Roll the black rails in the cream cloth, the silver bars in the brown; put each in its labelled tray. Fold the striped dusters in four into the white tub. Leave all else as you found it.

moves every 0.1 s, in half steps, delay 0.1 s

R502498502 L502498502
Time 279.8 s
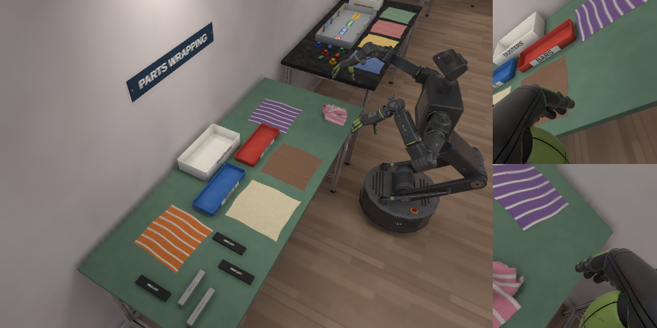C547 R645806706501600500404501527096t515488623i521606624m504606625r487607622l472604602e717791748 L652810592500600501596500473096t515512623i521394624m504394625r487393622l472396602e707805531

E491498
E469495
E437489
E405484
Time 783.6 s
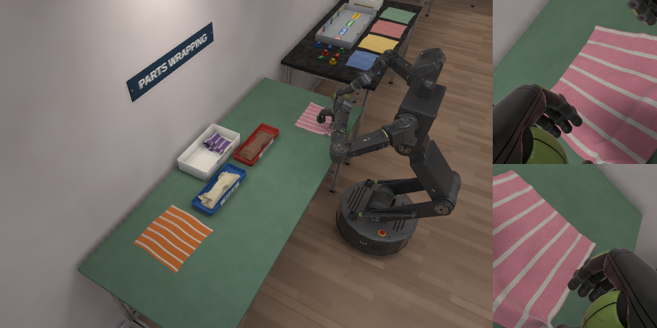C547 R641837683502600499407502537042t515518625i521575625m504575626r487575621l473578609e717787730 L613835638502600500562499421041t515482624i521425626m504425625r487424622l472422609e610803546

R460488538502504503500 L449490520501478502500
R473492528 L463492513500484504500
R488496514 L483496506
L498498501500498500500
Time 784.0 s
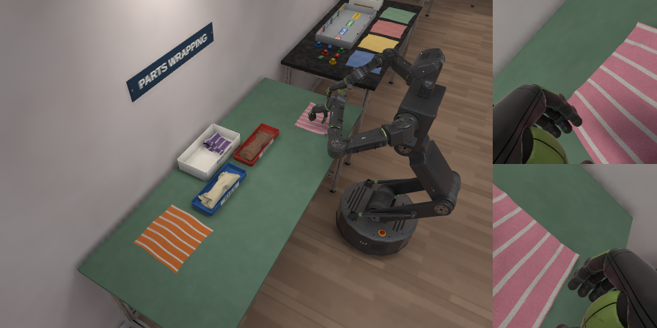C547 R632835691500600500408500540042t515518625i521575625m504575626r487575621l473578609e715785730 L601833643500600500574500433041t515482624i521425626m504425625r487424622l472422609e609802551

hold
R502498499
R499500498 L502500499
R491508494 L499510503501498502500
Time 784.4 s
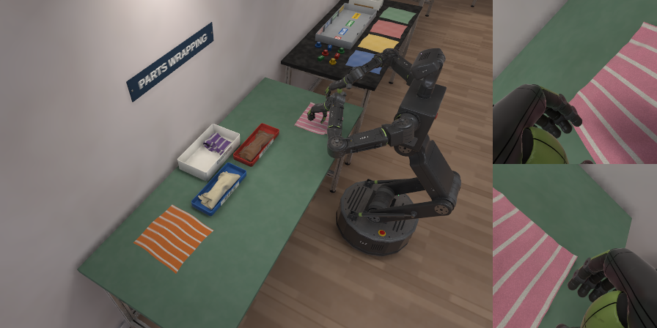C547 R631835692500600500408500540042t515518625i521575625m504575626r487576621l473578609e715785730 L601832643500600500575500433041t515482624i521425626m504425625r487424622l472422609e609802552

R484518489 L499520505
R477528486501502497500 L498530508500496500500
R475534482 L497534511500494500500
R478534483 L499534510500492500500
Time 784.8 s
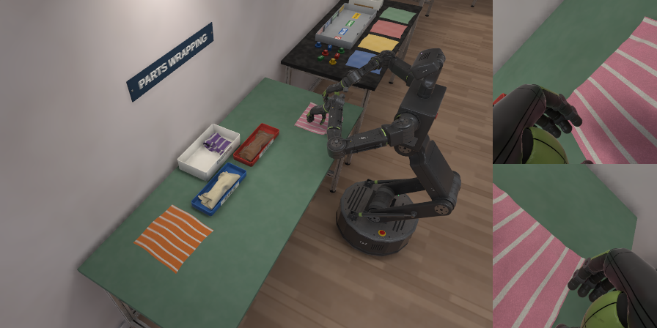C547 R627840689501600500409501540042t515518625i521575625m504575626r487576621l473578609e711787728 L600838645500600500576500435041t515482624i521425626m504425625r487424622l472422609e609804553

R483532487 L500532507500494500500e502510508
R491528494 L501528502500496500500
R499524498500500500500 L500524500
R502522499 L502522499500498500500
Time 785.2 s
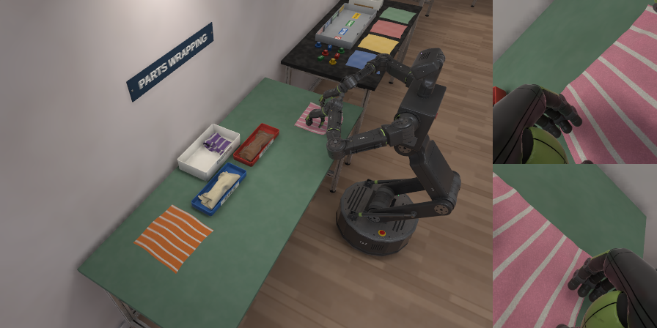C547 R624847687501600500409501540042t515518625i521575625m504575626r487576621l473578609e706791725 L600845646500600500579500439041t515482624i521425626m504425625r487424622l472422609e610807554

R502518499 L502518499
R502512499 L503512501
R502506499 L503506501
L502502499
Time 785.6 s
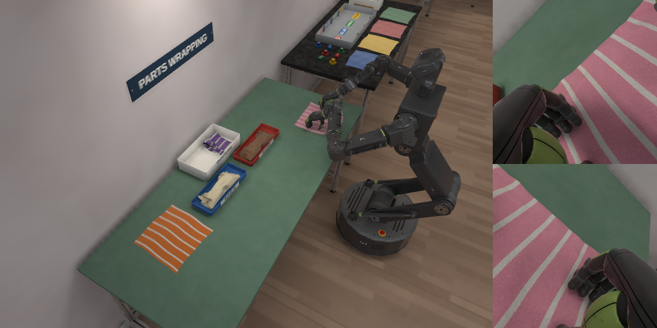C547 R624851687502600500409502540042t515518625i521575625m504575626r487576621l473578609e706793725 L600849646500600500579500439041t515482624i521425626m504425625r487424622l472422609e610809554

hold
R502498499
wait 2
R502500499 L502500499
R502504499 L502502499
R502506499 L502504499
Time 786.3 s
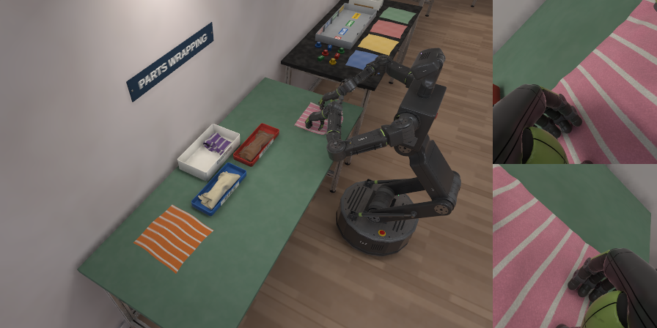C547 R624852687502600500409501540042t515518625i521575625m504575626r487575621l473578609e706794725 L600850646500600500579500439041t515482624i521425626m504425625r487424622l472422609e611809554

R502506499 L500506500
R503508501 L502508499
Rm501501500 L502508499i499499500
Ri499500500
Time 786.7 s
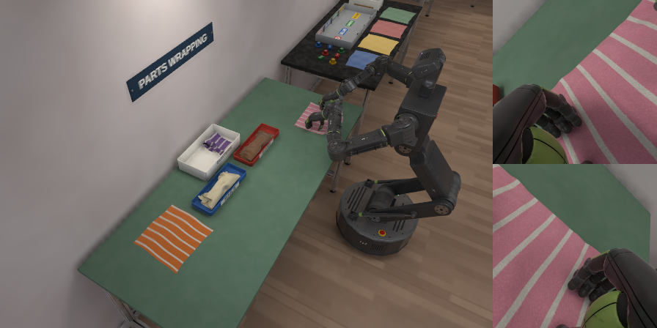C547 R624852687501600500409501540041t515518625i521575625m504575625r487576621l473578609e706794725 L600850646500600501579501439041t515482624i521426625m504426625r487424622l472422609e611810554

R502506499 Lm501499500
Lm501498500
Rt500500499
Li500498500
hold
Lt501499501
R503506501t500504500i501496500m500496500r500495500l500496500 Lt500495500i500504500m499504500r500505500l500506500
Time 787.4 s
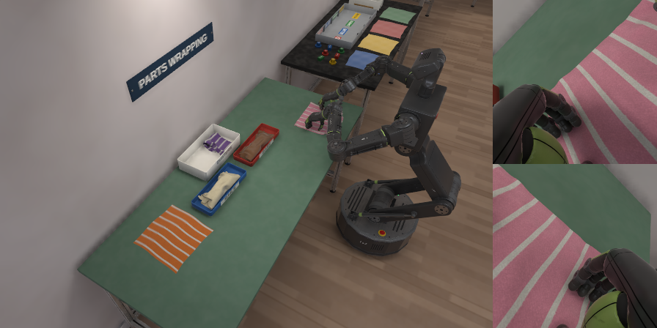C547 R624852687501600500409501540041t515518624i520575625m504575625r487575621l473578609e706794725 L600850646500600501579500439042t515482624i521425625m505425625r487424622l472422609e611810554

R501506502500500500500 L500506500
R499508503i500496500m500496500r500495500l500496500 L498508501t500495500r500505500l500506500
R500508500t500503500i500496500m500496500r500495500l500496500 L498506501t500495500i500504500m500504500r500505500l500505500
R500508500i500496500m500496500r500495500l500496500 L498506501i500504500m500504500r500505500l500505500
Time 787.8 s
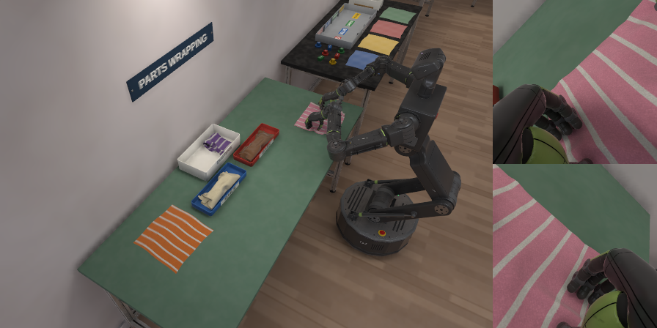C547 R623852688500600500409500540035t515521624i521571625m504571625r487570621l472574609e706794725 L599850647500600500579500439035t514479624i521429625m504429625r487430622l472429609e611810554

R498508501i500496500m500496500r500495500l500496500 L497508502501500502500t500495500m500504500r500505500l500505500
R498506501t500503500i500496500m500496500r500495500l500495500 Lt501495500i500504500m500504500r500505500l500505500
R498506501500500500500t500504500i500496500m499496500r500495500l500495500 L498506501i500504501m500504501r500505500l500505500
R498508501i500496500m499496500r500495500l500494500 L497508502t501494500m500504501r500505500l500505500
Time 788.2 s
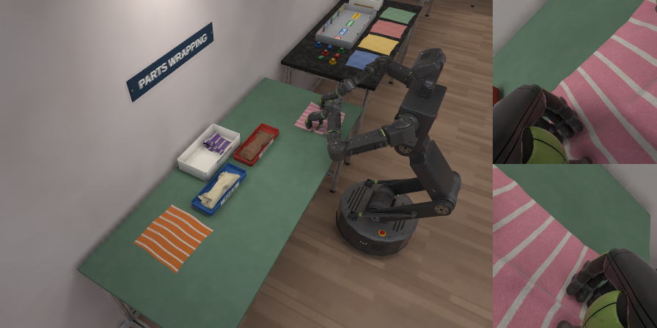C547 R622852688500600500409500540028t515523624i521567625m504566625r487564621l472568609e706794725 L599850647500600501579501439028t514476625i521433625m504434625r487436622l472435609e611810555

R499508503t501504500i500496500m500496500r500495500l500494500 L497506502501500502500t501494500i500505500m500505500r500505500l500505500
R499508503501500502500i500496500m500496500r500495500l500494500 L498506501t500494500i500506500m500506500r500505500l500505500
R497506502t501504500i500496500m500496500r500495500l500494500 L498508501501500502500t500494500i500506500m500506500r500505500l500505500
R497508502t501504500i500496500m500496500r500495500l500494500 L497508502502500503500t500494500i500506500m500505500r500505500l500505500
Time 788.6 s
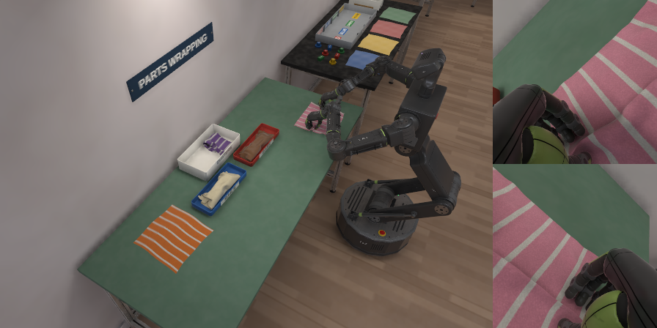C547 R621852688499600500409499540021t514525624i521562625m504561625r487558622l472561610e706794724 L598850648499600501579501439016t515471625i521440626m504440625r487442622l472441609e611810555

R497508502501500502500t500504500i500496500m500496500r500495500l500494500 L497508502t501494500i500506500m500506500r500506500l501505500
R499506503502500503500t500502500i500496500m500496500r500495500l500494500 L497508502501500502500t501494500i500506500m500506500r500506500l501505500
R499508503t500499500i500496500m500496500r500495500l501494500 L497508502501500502500t501494500i500507500m500506500r500506500l500505500
R499508503i500496500m500496500r500495500l501494500 Lt500494500i500507499m500506500r500505500l500505500
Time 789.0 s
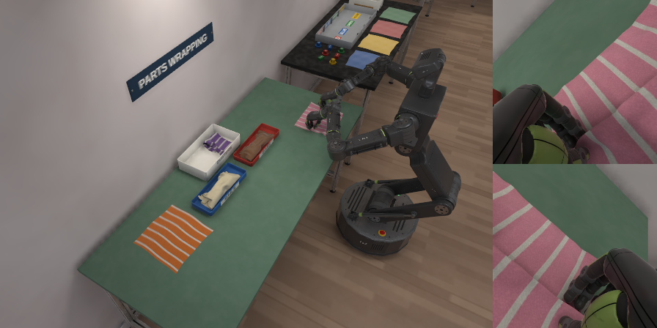C547 R620852689498600501409497540013t514528624i521557625m504555625r487551622l472553610e705795724 L597850649497600503579504439002t515465625i521447626m504447626r487450622l472448609e611810555

Ri500496500m500496500r500496500 Li500506498m500506499
Ri500495500m500496500 Lt501490497i500506498m501504498
Ri500495500m500496500 L501508497t502482494i499510496m501506497
Ri500495500m500495501 Lt502477492i499513495m501507496
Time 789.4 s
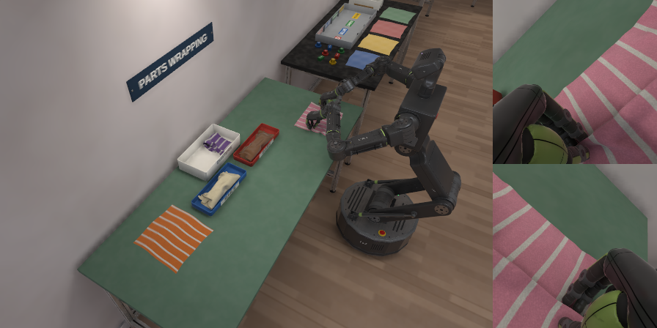C547 R620852689497600501409497540010t515526624i521552626m504551625r487547622l473549610e705795724 L596850649497600503579504439000t515464625i521449626m504449626r487453622l472451609e611810555

Ri500495499
Rt501510499m500499499
Rt502517497i499494498m500499498
Rt502522495i499492497m501497498
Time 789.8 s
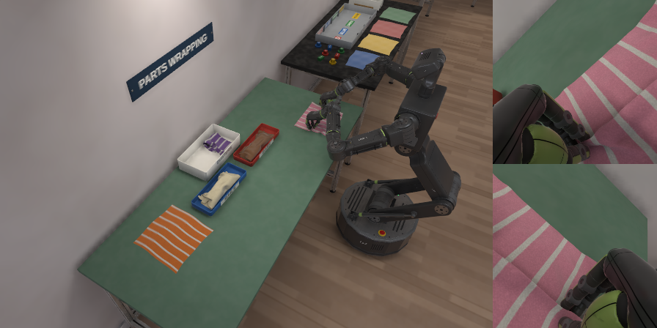C547 R620852689497600501409497540003t515529624i521547625m504547625r487547622l473548610e705795724 L596850649497600503579504439000t516464626i523450625m504449626r487453622l472451609e611810555

hold
hold
Rt501517495i499492496m500495498
hold
Ri498491496
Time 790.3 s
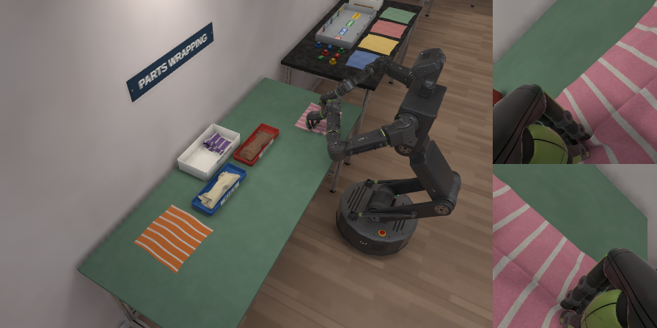C547 R620852689497600501409497540000t515534624i521547624m505547625r487547622l473548610e705795724 L596850649497600503579504439000t516464626i523450625m504449626r487453622l472451609e611810555

Rt501516495
hold
R503504501 L502506499
R503498501 L502500499
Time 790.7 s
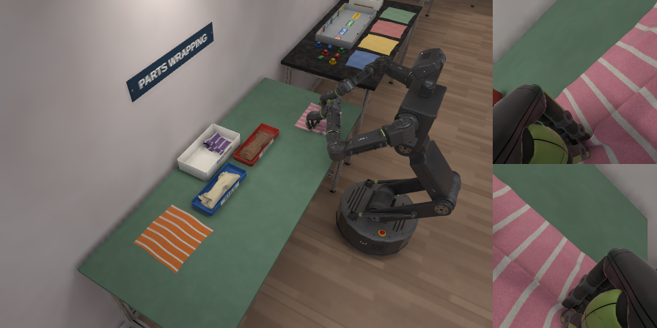C547 R620852689497600501409497540000t515535624i519548625m504547625r487547622l473548610e705795724 L596850649497600503579504439000t516464626i523450625m504449626r487453622l472451609e611810555

R503490501 L503490498
R503476501 L503478498
R503466498 L502468499501500502500
R503464498 L502462499
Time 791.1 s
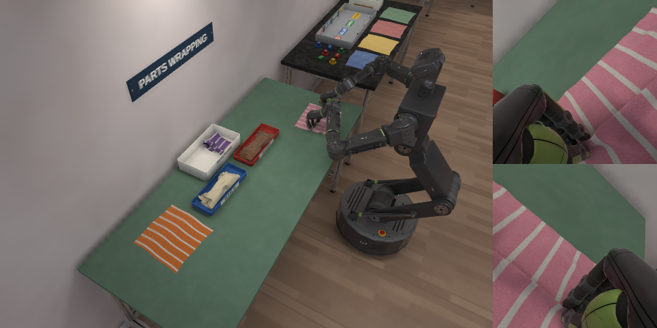C547 R620849689498600501409497541000t515536624i519549625m504546625r487547622l473548610e705794725 L596847649497600503579504439000t516464626i523450625m504449626r487453622l472451609e610809555

R502466499 L503464498
R502466499 L502466499
R502466499 L500468500
R502474499 L502474499
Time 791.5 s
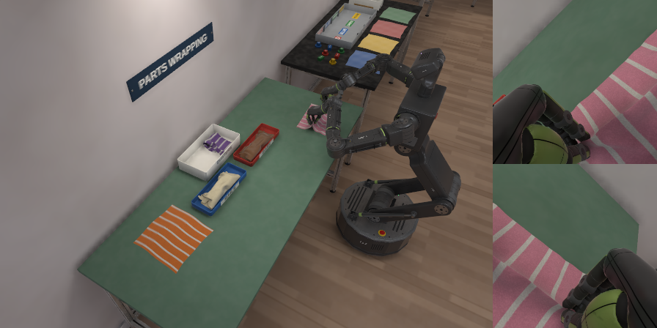C547 R620842689497600501409497541000t515536624i519549625m504546625r487547622l473548610e706791725 L596840649497600503579504439000t516464626i523450625m504449626r487453622l472451609e609806556

R502482499 L502482499
R502490499 L502490499
hold
hold
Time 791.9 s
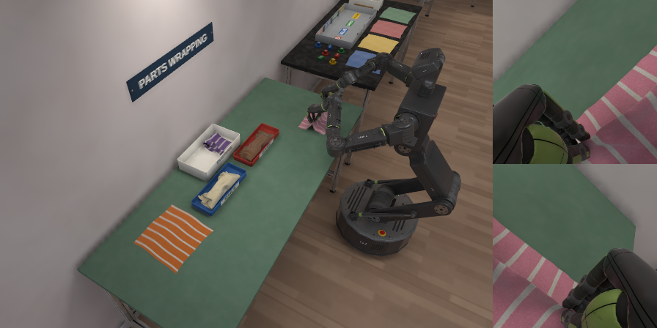C547 R620839689498600501409497541000t515536624i519549625m504546625r487547622l473548610e706789725 L596837648497600503579504439000t516464626i523450625m504449626r487453622l472451609e609805556

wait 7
R502486499 L502486499
R502472499e497480499 L502474499497500499500
R502460499499500498500 L501462502496502498500
R502454499 L501454502498502497500
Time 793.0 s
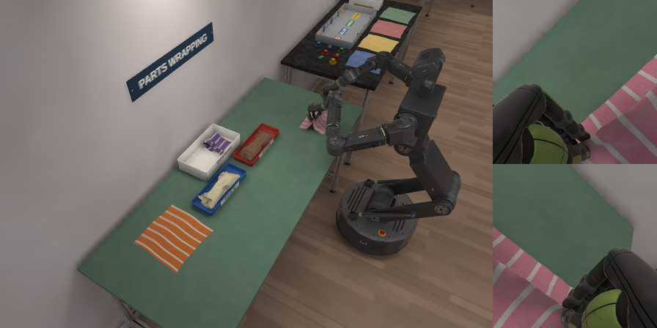C547 R620835689498600501409498541000t515536624i519549625m504546625r487547622l473548610e706787725 L596833648497600502579503439000t516464626i523450625m504449626r487453622l472451609e609803557

R502450499501502497500 L500450500498500497500
R500450500501502497500 L498450501498502497500
R496452500499500498500 L495452503e495472515
R495452503 L491452505e495468515
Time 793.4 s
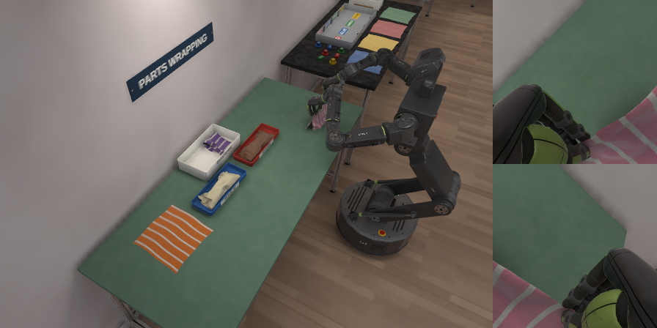C547 R620825689500600501409499541000t515536624i519549625m504546625r487547622l473548610e705782725 L596823649500600500578500438000t516464626i523450625m504449626r487453622l472451609e607798559

R491452505 L490452506
R488454507 L489454509
R488462507 L489464509
R491474505 L491476505
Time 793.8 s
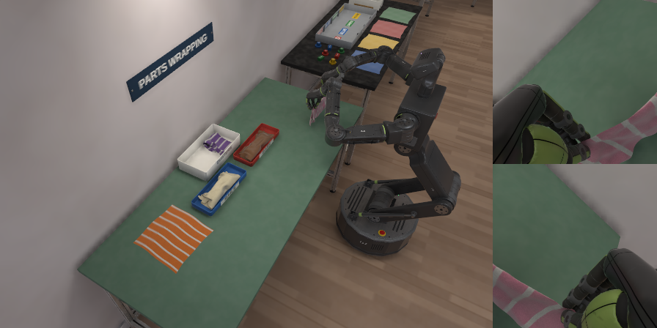C547 R617815691500600500409500541000t515536624i519549625m504546625r487547622l473548610e703777724 L593813651500600500578500438000t516464626i523450625m504449626r487453622l472451609e606792562

R497488502 L496486500
hold
hold
hold
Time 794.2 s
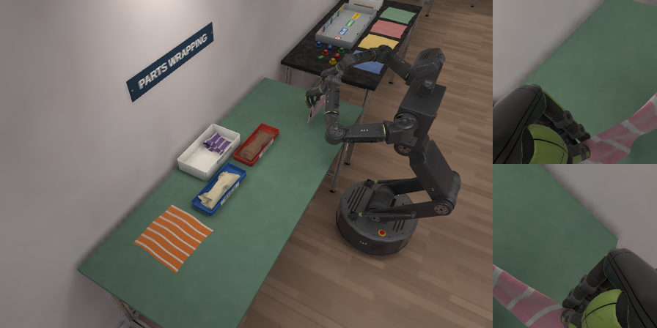C547 R616813691500600500409500541000t515536624i519549625m504546625r487547622l473548610e702776723 L592811651500600500578500438000t516464626i523450625m504449626r487453622l472451609e606791564

hold
hold
hold
hold
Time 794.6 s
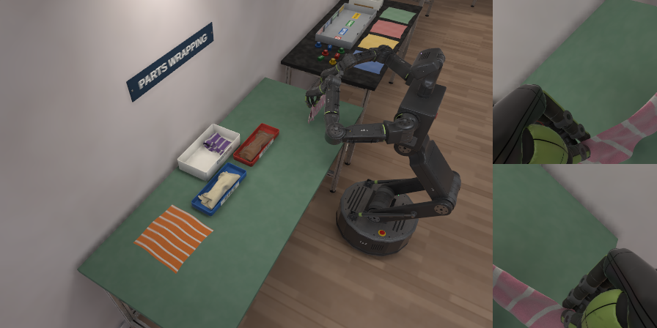C547 R616813691500600500409500541000t515536624i519549625m504546625r487547622l473548610e702776723 L592811651500600500578500438000t516464626i523450625m504449626r487453622l472451609e606791564

hold
hold
hold
hold
